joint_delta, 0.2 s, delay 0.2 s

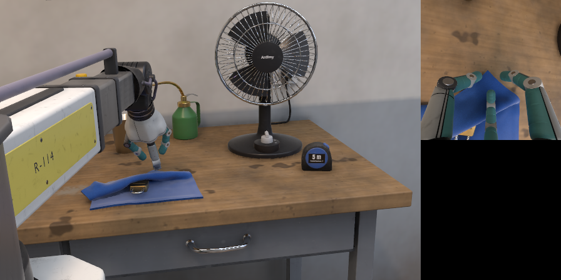R joints 15 95 95 0 -60 97, 777 -202 49, 49 -14 -86, -36 -93 -6, 38, tips 0 -27 146, 24 14 146, -23 14 146. Torso joints 682. Camera -354 -179 424, 95 -14 -29, -15 -99 -3

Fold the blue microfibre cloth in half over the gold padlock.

R500534534498338484499t500500500i500500500m501500500
